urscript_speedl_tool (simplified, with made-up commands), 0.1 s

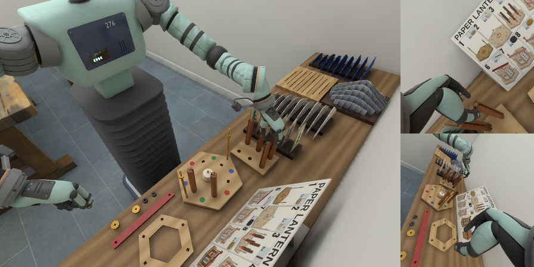R -289 399 171, 0 100 0, 100 0 8, 16, tips 13 20 104, 13 60 105, 5 36 62. L 192 505 422, 0 100 1, -70 -1 72, 17, tips 12 -19 105, 13 -60 105, 5 -36 62. Base. Camera 689, -5 74 67, 100 7 0

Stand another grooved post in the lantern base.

right: speedl(in_tool([0.000, 0.000, 0.000, 0.00, 0.00, 0.00]), a=5)
right: rq_move(205)
right: set_thumb([0.000, 0.000, 0.000])
right: set_index([0.000, 0.000, 0.000])
right: set_middle([0.000, 0.000, 0.000])
left: speedl(in_tool([0.008, 0.006, 0.085, 0.00, 0.00, 0.00]), a=5)
left: rq_move(202)
left: set_thumb([0.000, 0.000, 0.000])
left: set_index([0.000, 0.000, 0.000])
left: set_middle([0.000, 0.000, 0.000])
set_base([0.000, 0.000, 0.00])
